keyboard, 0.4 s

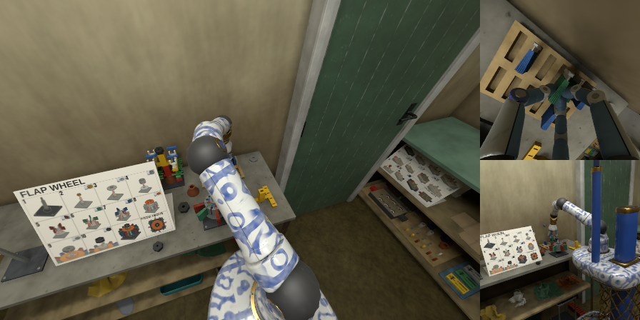R -89 669 668, -8 97 22, 91 -2 42, 7, tips 0 -15 146, 7 7 143, -7 7 143. Base. Camera 748, 0 72 70, 100 0 0

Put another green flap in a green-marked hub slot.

> d9 r42 s61 k4 q34 l5 x7 thumb 0 -1 1 index 3 -1 1 middle -3 0 2
